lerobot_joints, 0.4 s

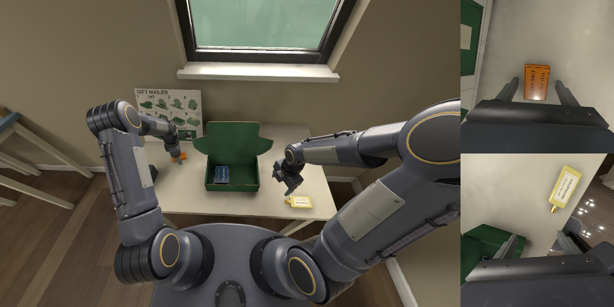R joints -21 22 -17 127 -23 36 85, 347 -192 130, 0 0 -100, -88 -48 0, 82. L joints 10 53 -10 81 -16 42 -73, 537 325 15, -1 0 -100, -94 -35 1, 78. Torso joints 525. Base. Head 3 54. Camera 46 5 749, 58 4 -81, 6 -100 0
{"right_j1.pos": -20.6, "right_j2.pos": 21.9, "right_j3.pos": -17.5, "right_j4.pos": 126.9, "right_j5.pos": -23.2, "right_j6.pos": 36.1, "right_j7.pos": 85.1, "right_grip.pos": 75, "left_j1.pos": 9.6, "left_j2.pos": 53.3, "left_j3.pos": -10.3, "left_j4.pos": 80.6, "left_j5.pos": -16.4, "left_j6.pos": 42.4, "left_j7.pos": -73.1, "left_grip.pos": 71, "t1.pos": 525.3, "forward.pos": 0.0, "left.pos": 0.0, "turn_left.pos": 0.0, "pan.pos": 3.5, "tilt.pos": 54.0}

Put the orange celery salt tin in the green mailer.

{"right_j1.pos": -8.0, "right_j2.pos": 17.4, "right_j3.pos": -28.8, "right_j4.pos": 130.2, "right_j5.pos": -21.9, "right_j6.pos": 29.6, "right_j7.pos": 86.8, "right_grip.pos": 75, "left_j1.pos": 9.6, "left_j2.pos": 53.4, "left_j3.pos": -10.3, "left_j4.pos": 80.5, "left_j5.pos": -16.3, "left_j6.pos": 42.5, "left_j7.pos": -73.1, "left_grip.pos": 71, "t1.pos": 525.3, "forward.pos": 0.0, "left.pos": 0.0, "turn_left.pos": 0.0, "pan.pos": 3.4, "tilt.pos": 54.0}
